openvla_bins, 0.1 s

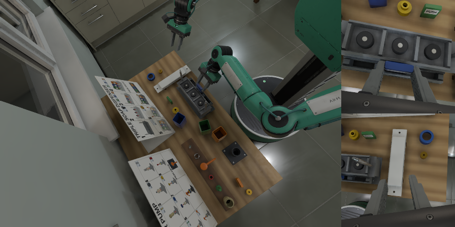R 23 -348 892, -18 63 75, -72 -61 34, 35. L 164 -147 932, -31 56 76, -54 -77 34, 43. Camera 958, -17 -31 -94

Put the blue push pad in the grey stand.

128 128 128 128 128 128 81 129 129 131 127 127 130 76
